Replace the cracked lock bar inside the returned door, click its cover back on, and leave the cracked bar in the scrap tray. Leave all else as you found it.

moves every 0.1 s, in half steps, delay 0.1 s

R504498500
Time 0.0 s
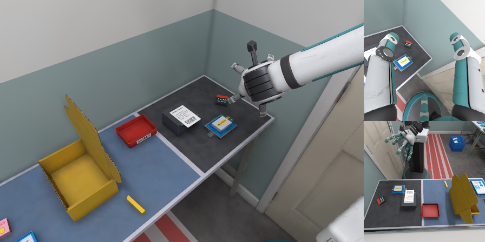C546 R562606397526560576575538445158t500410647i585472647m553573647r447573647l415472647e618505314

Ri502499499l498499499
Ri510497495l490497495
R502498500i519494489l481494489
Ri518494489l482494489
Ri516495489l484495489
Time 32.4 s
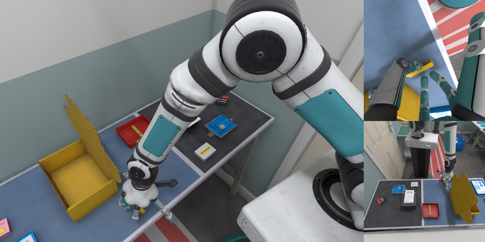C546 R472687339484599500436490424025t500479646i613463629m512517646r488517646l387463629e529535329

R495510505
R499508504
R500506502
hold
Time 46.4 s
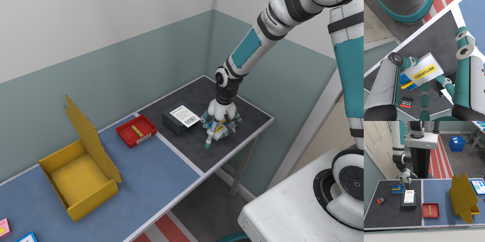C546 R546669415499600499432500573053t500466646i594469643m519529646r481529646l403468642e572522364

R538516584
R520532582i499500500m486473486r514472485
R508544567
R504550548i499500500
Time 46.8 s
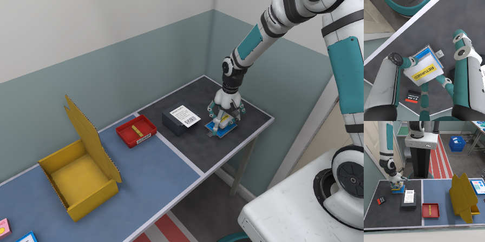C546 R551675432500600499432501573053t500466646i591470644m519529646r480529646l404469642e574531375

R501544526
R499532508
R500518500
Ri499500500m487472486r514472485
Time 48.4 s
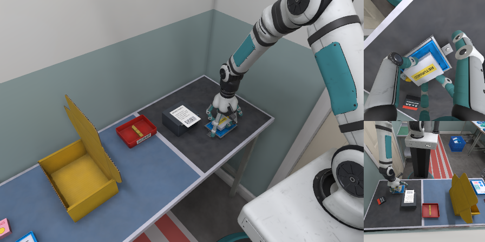C546 R551683436500600500432500573053t500466646i589471645m519529646r480529646l404469642e572538380

R502506500
R502506498
R502506500
R502506500m489472485r512471485
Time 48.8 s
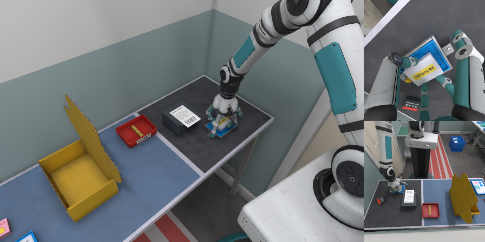C546 R552685436499600500432499573053t500466646i589471645m519529646r480529646l404469642e572539381

R502508500
R502508500
R502512500
R502516500
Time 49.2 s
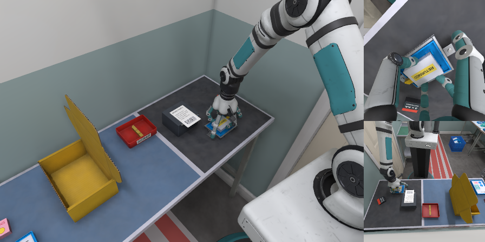C546 R552686436499600501432499573053t500465646i589471645m519529645r480528646l404469642e572540382

R502518498m490472487r511472486
R502522498m484476487r517476486
R502522498
R502524498
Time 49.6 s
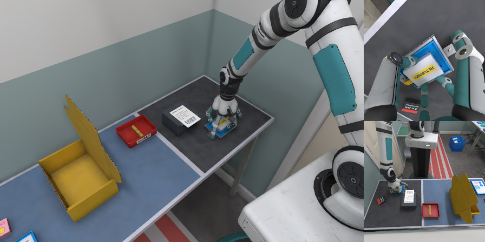C546 R552687436500600500432499573052t500465645i589471645m519528645r481528645l404469642e572540382

hold
R500522500
R500514500
R500508500
R500502500
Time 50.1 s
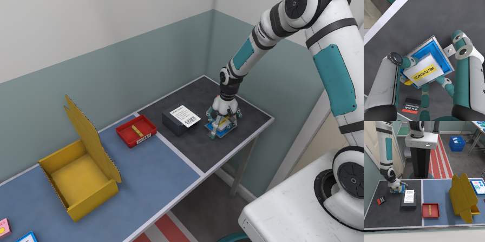C546 R552687436500600500432500573052t500466645i589471645m518529645r482529645l404469642e572540382

R500496500
R500492500
R500490500
hold
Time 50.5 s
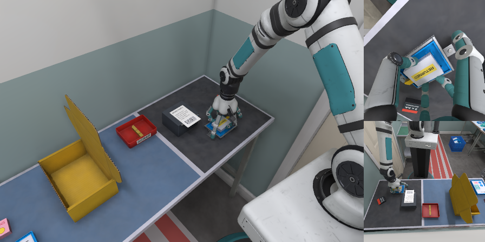C546 R552686436500600500432500573052t500466645i589471645m518529645r482529645l404469642e572539381

hold
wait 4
R500500500500500500500t500518493m492486494r509486494
R500502500t500499500m500499500r500499500
R500502500m500501500r500501500
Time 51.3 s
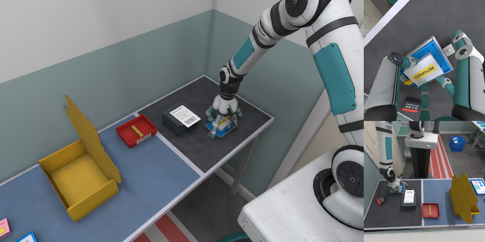C546 R552686436500600500432500573054t500464646i589471645m518529646r481529646l404469642e572539381

Rm500501500r500501500
Rt500501500m500501500r500501500
R502496500t500500499i502500499m501501500r499501500l499500499
R502486500t500496500i503499499m504504500r496504500l498499499
R502472498502500502500t500491500i513496493m507506500r493507500l491497493
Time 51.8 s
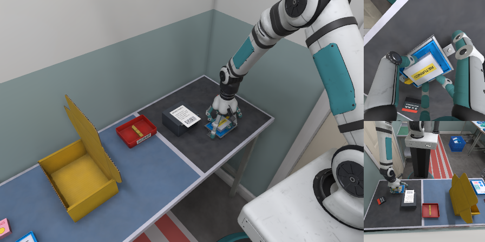C546 R552685436500600500432500573060t500461646i590471644m520532646r480532646l403469642e572539381

R504452498511500505500t500486500i516495491m509508500r491509500l490497493
R503438496521500507500t500491500i515495490
R503434494536500514500i511496491l494498495
R503438494551500520500i507498493l492497493
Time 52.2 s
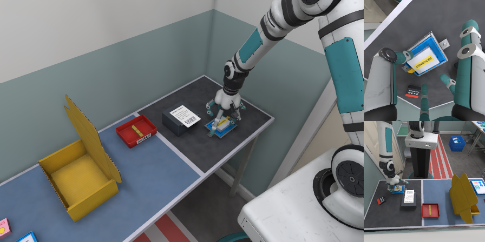C546 R552673436494598517432483572082t500450646i607465634m528539646r472540646l395466636e576527371

R505444493557500521500t500500501i505498495
R503448494557500523500l493498494
R501450496555500523500i502500499
R504450498553500522500
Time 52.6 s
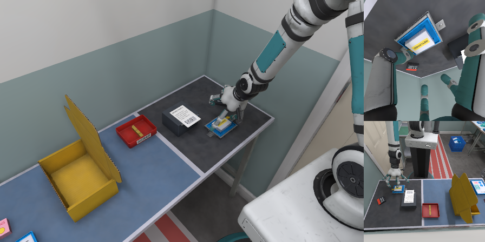C546 R552661436479580556438445556083t500450647i612463629m529540646r471541646l388464630e579518361

R504450498545500519500i501500500
R503452496536500516500
R502462498525500509500
R502474500513500504500
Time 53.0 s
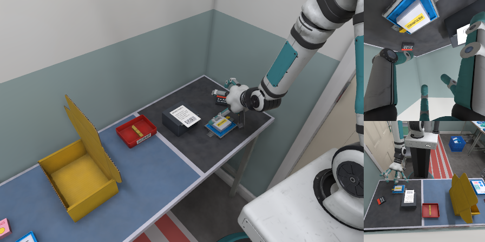C546 R552650436472559575445426538083t500450647i612464630m529540646r471541646l387464630e580516359

R502486500506500503500
R502494500
hold
hold
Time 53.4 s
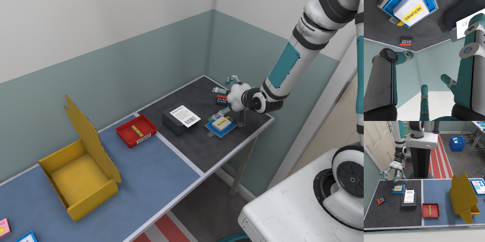C546 R552648436471557577445424536083t500450647i612464630m529540646r471541646l387464630e580516358

hold
hold
hold
hold
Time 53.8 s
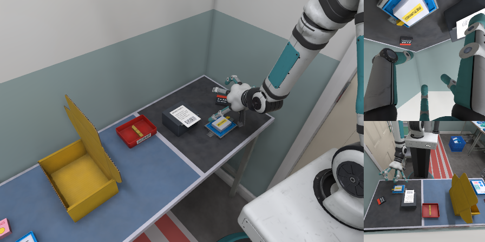C546 R552649436471557577445424536083t500450647i612464630m529540646r471541646l387464630e580516358

hold
hold
hold
hold
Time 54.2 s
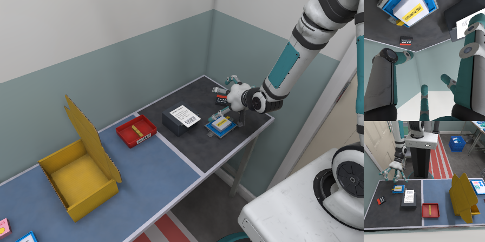C546 R552649436471557577445424536083t500450647i612464630m529540646r471541646l387464630e580516358

done
